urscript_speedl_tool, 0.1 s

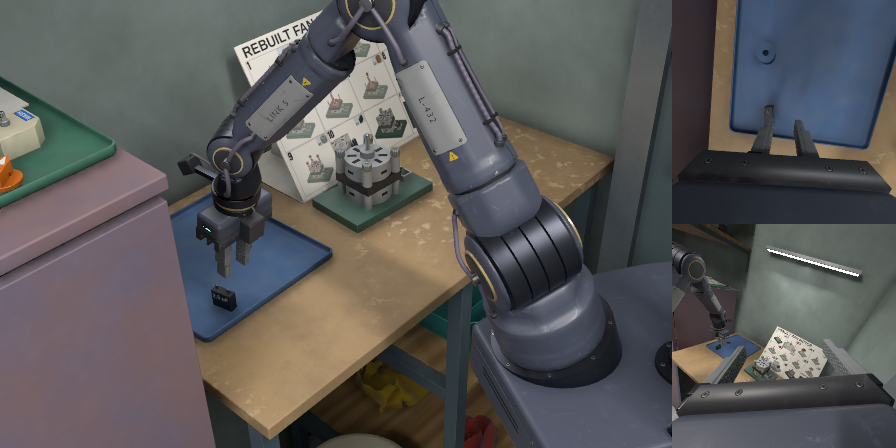R 430 368 1162, -94 7 32, 27 -39 88, 110. L -195 782 1019, -16 98 12, 63 0 77, 29. Base. Camera 857, -3 58 82, 100 5 0

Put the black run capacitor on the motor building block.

speedl(in_tool([0.002, -0.002, 0.003, 0.00, 0.00, 0.00]), a=5) # right
rq_move(0) # right
speedl(in_tool([0.010, -0.061, 0.019, 0.05, -0.09, -0.28]), a=5) # left
rq_move(189) # left
set_base([0.000, 0.000, 0.00])
